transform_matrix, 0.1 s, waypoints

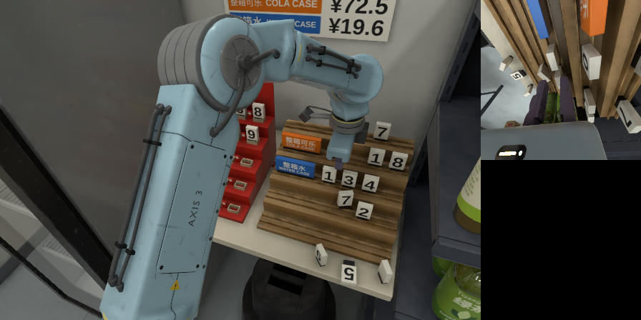R 624 -123 171, 0 0 -100, 100 0 0, 20. Base. Camera 78 -176 678, 63 36 -69, 41 -91 -11
matrix: -0.003 1.000 -0.004 0.624 1.000 0.003 -0.003 -0.123 -0.003 -0.004 -1.000 0.171; gripper: 0.020
base: 0.000 0.000 0.000

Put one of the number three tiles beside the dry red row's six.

matrix: -0.004 1.000 0.001 0.625 1.000 0.004 -0.005 -0.135 -0.005 0.001 -1.000 0.168
base: 0.000 -0.001 0.000
